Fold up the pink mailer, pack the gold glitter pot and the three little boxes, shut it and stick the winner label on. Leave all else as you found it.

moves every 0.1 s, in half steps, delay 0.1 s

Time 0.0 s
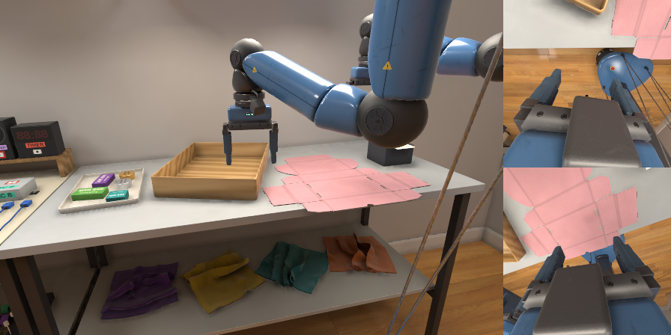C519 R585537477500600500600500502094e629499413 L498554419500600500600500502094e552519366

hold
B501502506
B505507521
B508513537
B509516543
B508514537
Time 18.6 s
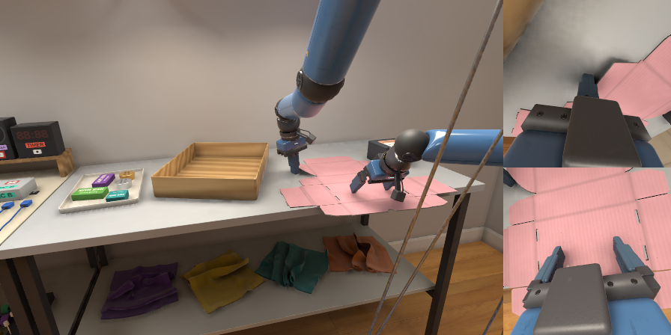C519 R585590455490573567599500514094e656530374 L536593500515599508585483550000e536508420

L515502502509500485500
L514502504518496467500
R500526496 L513502506526490453500
L514500508532482452500
L515496509533474454500
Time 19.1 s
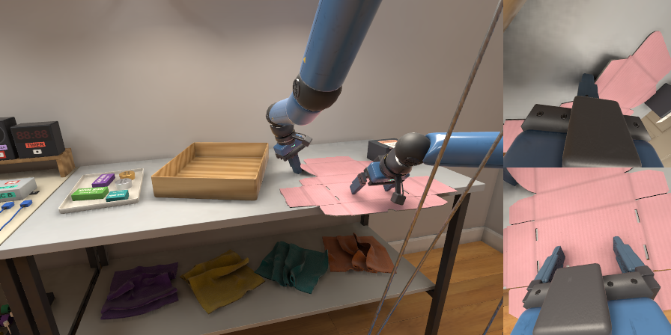C519 R585590455491572569599500514094e656530374 L539592500536591523576458549000e533513413

L518498509531472460500
L520498505528476466500
L522498502522488476500
L523500500513500487500
L523502493507510493500
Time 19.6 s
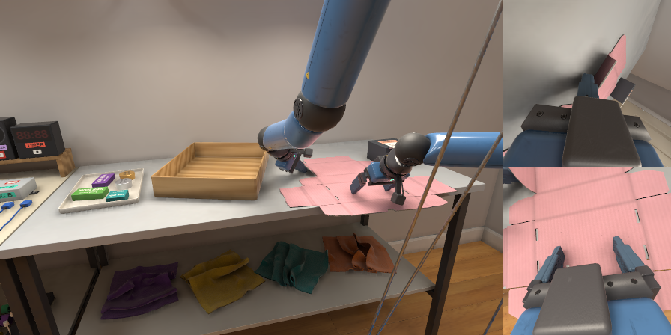C519 R585590455491572569599500514094e656530374 L545591502556563555545422544000e532520400

L523502489504518493500
L524502484503522495500
L524498480505524496500
L518478478518524497500
L509454477533524499500
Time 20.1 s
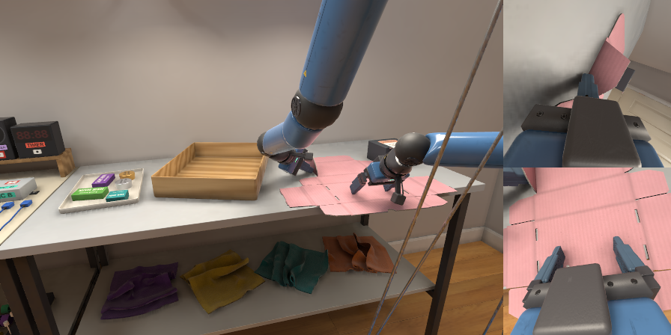C519 R585590455491572569599500514094e656530374 L550590499566557549547418533000e531519403

L508444472541522502500
L507446469540520503500
L504464479528514501500
L499482490514508499500
hold
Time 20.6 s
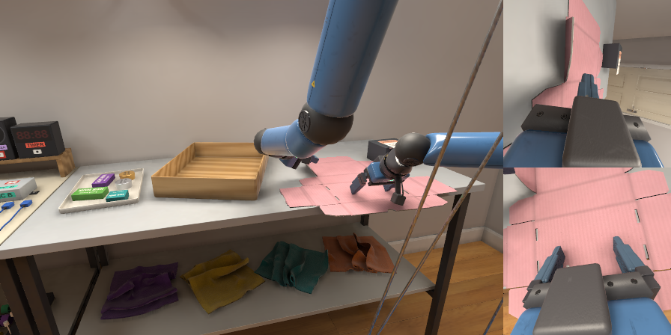C519 R585590455491572569599500514094e656530374 L552577492574542553551414496000e533524391

L499500502
L499502502500500500500
L499502502
L494500506500500500526
L473496521
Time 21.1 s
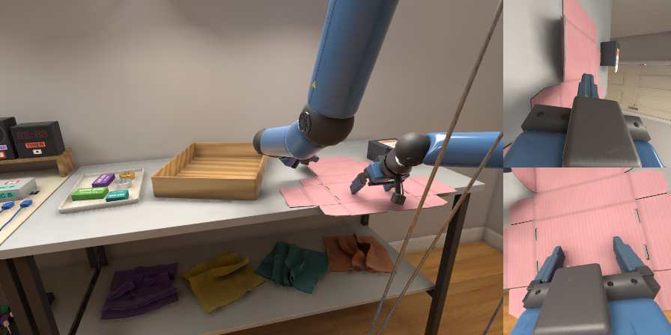C519 R585590455491572569599500514094e656530374 L552576491575541553551414493000e533524391

L449494537498500503500
L452504544485504517500
L468516544470506533500
L483526543466506540500
L490530539468504537500
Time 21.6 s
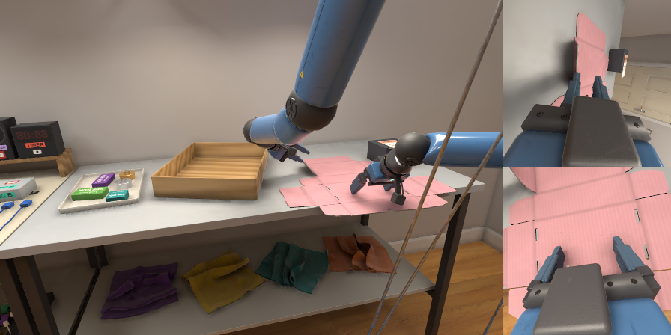C519 R585590455491572569599500514094e656530374 L543577500570555545562421501026e528518403

L506532529481502524500
L518532520
L521532515
L521530515500500500496
L513520510
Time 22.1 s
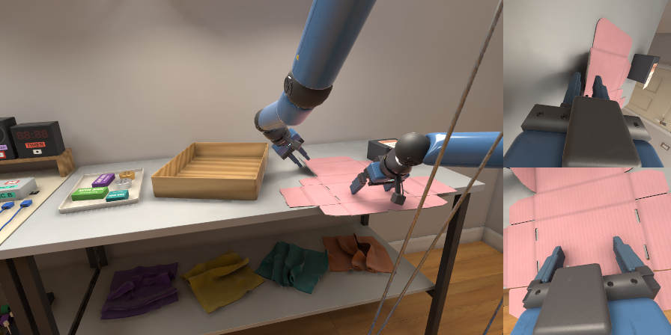C519 R585590455491572569599500514094e656530374 L545585507559573534575435510026e529510417

hold
L499502502500500500496
L499502502500500500496
L499502502498500499496
L498502503498500499496
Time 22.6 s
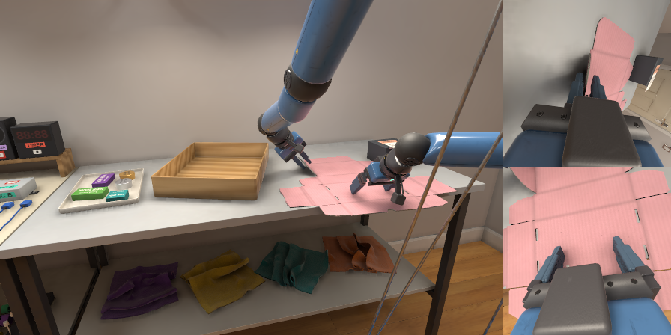C519 R585590455491572569599500514094e656530374 L547588508559573534575435510018e529507420

L498502503500500500496
L499502502500500500496
L500502500500500500497
L499502502500500500497
hold
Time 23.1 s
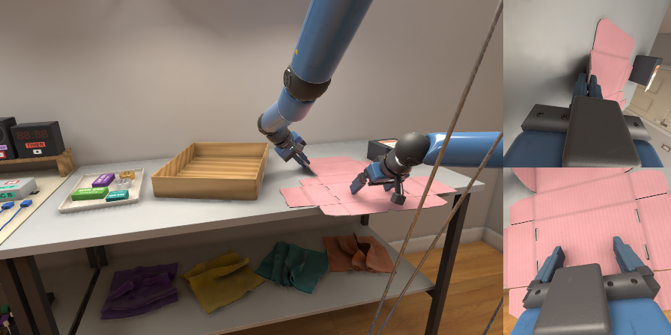C519 R585590455491572569599500514094e656530374 L547588508559573534575435510007e529507420

hold
L499502502500500500497
hold
hold
hold
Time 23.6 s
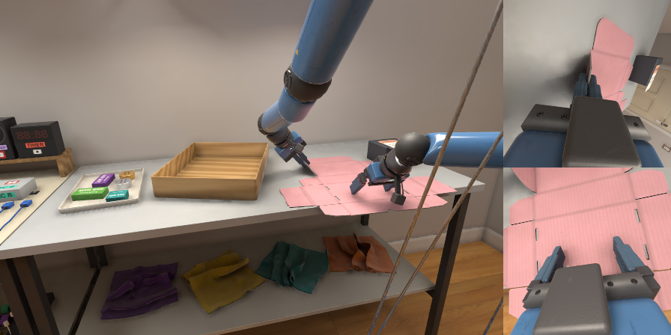C519 R585590455491572569599500514094e656530374 L547587508559573534575435510007e529507420

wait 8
L497496501504500498500
L494486499509502496500
L494474494516508496500
L496462488522514495500
L494450480528522489500
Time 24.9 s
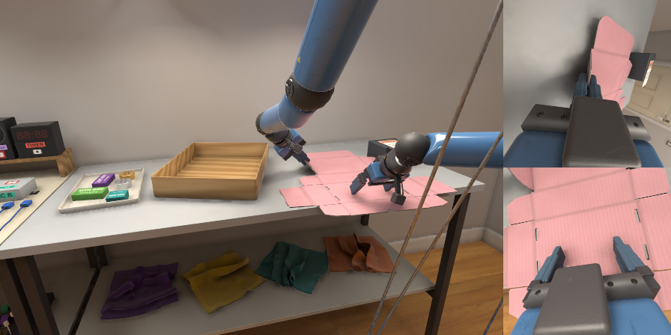C519 R584590455491572569599500514094e656530374 L547582506563567540573432498007e530514412

L493446473534530483500
L494446468535540481506
L495446462537548485500
L495450459540556492500
L496456457543558496500
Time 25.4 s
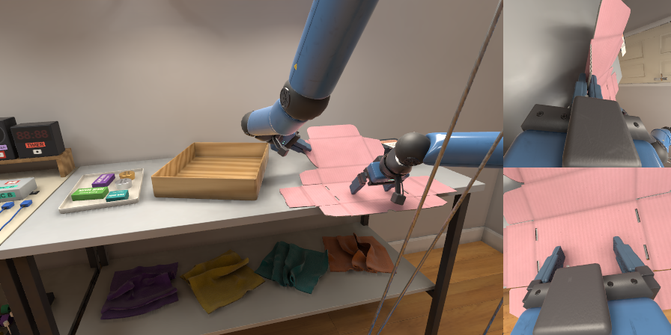C519 R584590455490572569599500515094e656530374 L547570497582547532557431455008e526515408

L498462457541556502500
R504528498 L501470456539552510500
L502474466530542512500
L503484476521528508500
L503492488512518503500
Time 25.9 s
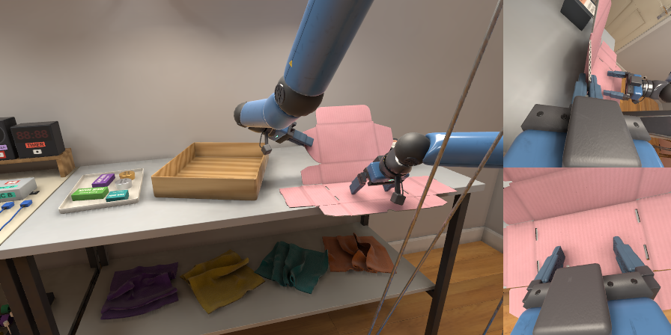C519 R584590455490572569599500514094e656530374 L546562485589546509531456416008e524513410

L503496495506510501500
hold
L503496502500504500500
L503496502
L503498502
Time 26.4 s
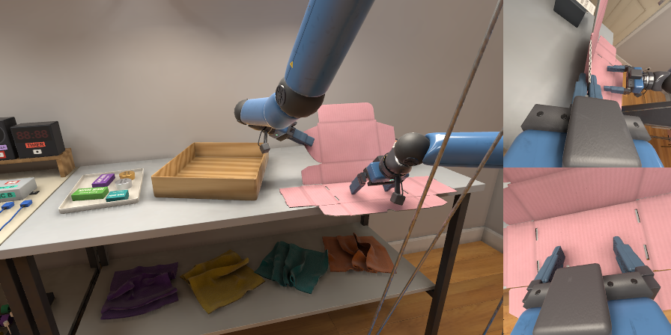C519 R584590455491572569599500514094e656530374 L547561484588547506527460413007e524514409

L505502503498500499519
L503504511493498496500
L502508520485494491500
L500516535472478488500
L497524547461462488500
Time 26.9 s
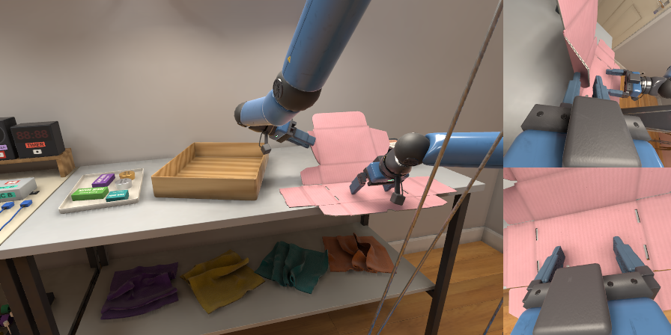C519 R584590455491572569599500514094e656530374 L547562487590543507529451418026e523511413

L490530550455452489500
L482530548458446493500
L470522533467450496500
L463514518473456498500
L470504507465458495500
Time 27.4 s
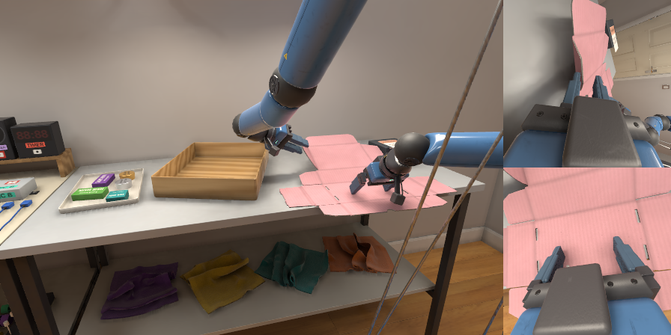C519 R584590455491572569599500514094e656530374 L542569498585543532553425460026e521509414

L479500499454456491500
L485500498449454488500
L486502496449456488474
L487520490455464496500
L489542484465472507500
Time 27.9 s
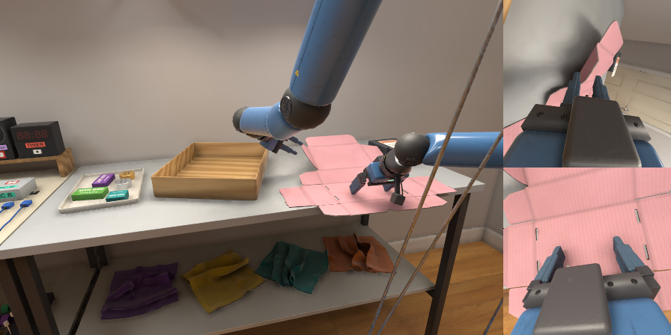C519 R584590455491572569599500514094e656530374 L537570496571555544551417523018e526520400

L500562481476480513500
L512574484483490516500
L535568496495498509500
L554554512505502496500
L553540516507508488500
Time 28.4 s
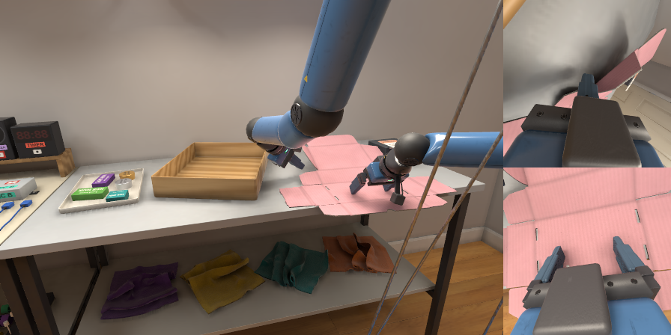C519 R584590455491572569599500514094e656530374 L542586493562566542554424537000e530522397

L542524516507512488500
L524514510506510490500
L511508505
L503504502501502498500
hold
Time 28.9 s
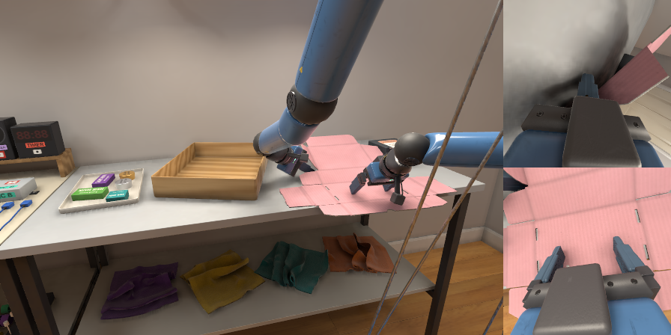C519 R584590455491572569599500514094e656530374 L550591496571557541550418528000e529517406

hold
L499502502
L503502502498502499500
L518504497501510494500
L532500494508518491500
L523486493522518487500
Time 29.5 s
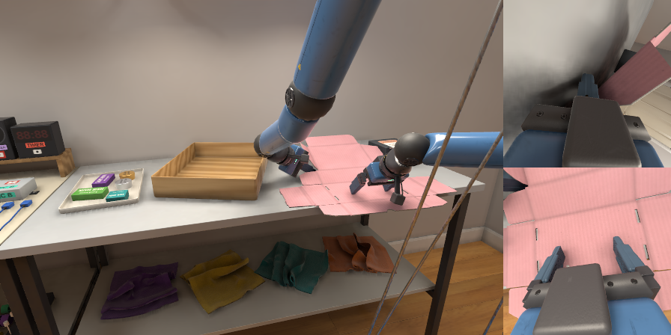C519 R584590455491572569599500514094e656530374 L553591495575555538549416525000e529515408

L509470489535516484500
L504462482539514486500
L504460474534514486500
L504464467520516486500
L503472460507518488500
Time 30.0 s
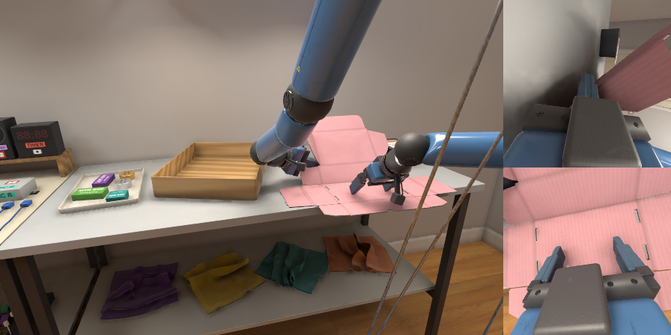C519 R584590455490572569599500514094e656530374 L556581489587532538538408489000e528517405

L504484451495520490500
L503496445486522492500
L503504445485522498500
L502506450487518506500
L503508453487510513500
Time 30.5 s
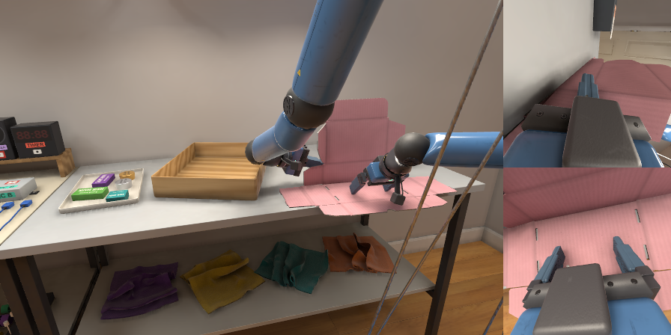C519 R584590455490572569599500514094e656530374 L557578477593530521532406490000e527518402

L504508458487502520500
L503510460487498525500
L505512465485498524500
L501504498483498513500
L492496535482500503500
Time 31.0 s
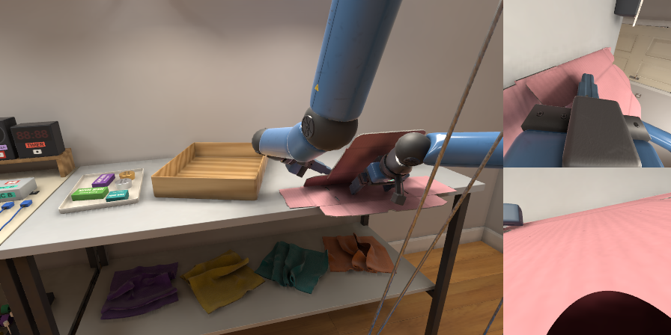C519 R584590455490572568599500515094e656530374 L558580466586549515550413501000e534526387

L479508553488500500500
L469526551495500501500
L457532539496500514500
L447530529497500528500
L444532522495500535500
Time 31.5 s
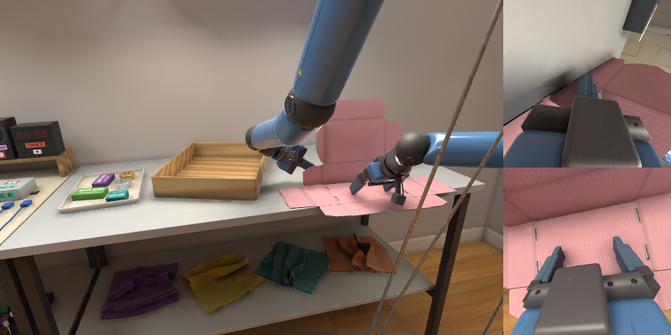C519 R584590455490572568599500515094e656530374 L550584477582556511556417508000e528519403

L448530515496498530500
L469514481500500512500
L492498448501498494500
L513490437502492482500
R504526500496500500500 L527484448504486479500
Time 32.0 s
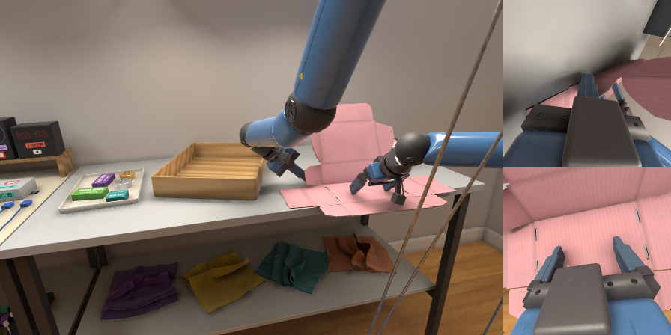C519 R584590455490572568599500515094e656530374 L543587470576564513563423510000e529522395

L542482465504484479500
L555482480503482480500
L559486496500482493500
L557494507498482508500
L551504517491484523500
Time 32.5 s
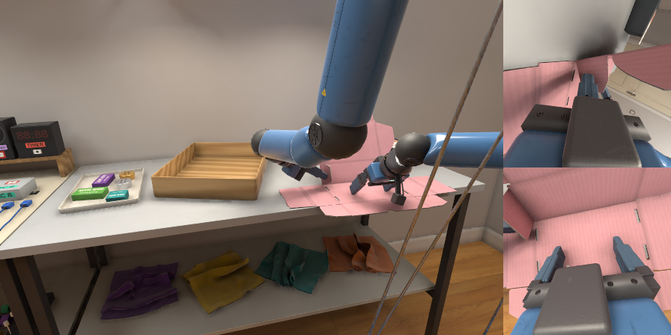C519 R584590455490572569599500515094e656530374 L557583465577557527554418519000e538528378

L544512524485484533500
L533516530484484537500
L524518529484484537500
L514514523489490526500
L508508514494494513500
